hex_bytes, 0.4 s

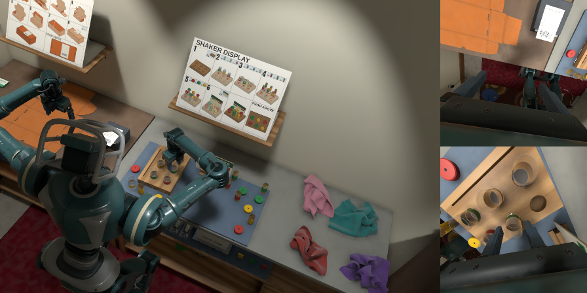R -37 1475 1085, 0 100 0, 70 0 71, 46. L -527 1264 1138, 0 100 0, 92 0 -39, 110. Base. Camera 1566, 9 77 63, 99 -12 0

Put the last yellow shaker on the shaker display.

85C7085F17F975872E94F800800800800800800000800800800
